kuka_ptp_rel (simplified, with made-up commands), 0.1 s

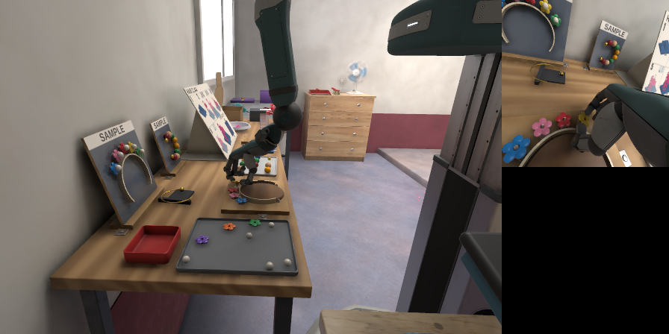R joints 8 80 112 -50 30, 493 -30 21, 13 28 -95, 85 -52 -4, 12, tips 18 27 106, 18 64 108, 6 44 70. Torso joints 867. Base. Camera 340 659 327, 15 -93 -34, -99 -17 1

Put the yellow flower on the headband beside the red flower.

GRIP(15.0)
SET_thumb({thumb_x -0.4, thumb_y -2.8, thumb_z 1.2})
SET_index({index_x -0.5, index_y 3.1, index_z 0.0})
